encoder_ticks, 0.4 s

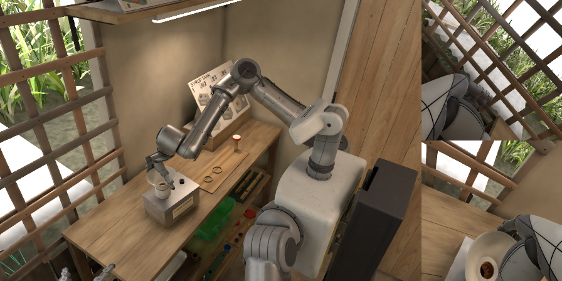R joints 122 22 -99 105 92 -71 119, 557 141 984, -17 4 -98, 96 -23 -18, 104, tips 8 -20 128, 25 123 129, 7 123 130, -11 123 126. L joints -25 43 43 135 72 -49 84, 448 517 986, 66 -72 -21, -70 -69 16, 104, tips 9 10 133, 25 -112 135, 7 -113 135, -11 -113 131. Torso joints 622. Base. Camera -96 691 1728, 51 -66 -56, -79 -61 1
3435,2302,917,3238,3089,1241,3399,104,8,-20,128,25,123,129,7,123,130,-11,123,126,1758,2540,2535,3587,2868,1487,2999,104,9,10,133,25,-112,135,7,-113,135,-11,-113,131,622,0,0,2048

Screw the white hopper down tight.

3366,2399,943,3303,2995,1447,2897,104,8,-20,128,25,122,129,7,123,130,-11,122,126,1758,2539,2534,3586,2868,1487,2997,104,9,10,133,25,-112,135,7,-113,135,-11,-113,131,622,0,0,2048
